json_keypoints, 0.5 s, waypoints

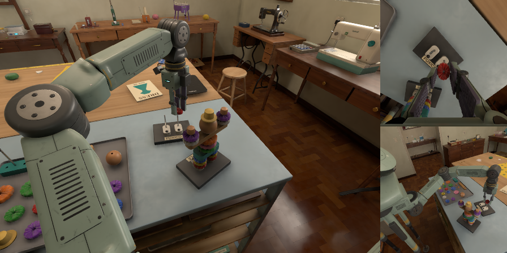R 732 -260 970, 0 0 -100, 49 -87 0, 29. Base. Camera 231 -41 1338, 67 -37 -64, -48 -88 0
{"arm": {"points": [732.6, -260.7, 1090.4, 720.1, -239.3, 970.5, 744.2, -281.6, 970.3]}, "base": [0.0, 0.0, 0.000]}

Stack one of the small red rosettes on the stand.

{"arm": {"points": [734.4, -261.3, 1059.9, 723.7, -241.7, 939.9, 745.9, -280.7, 940.0]}}
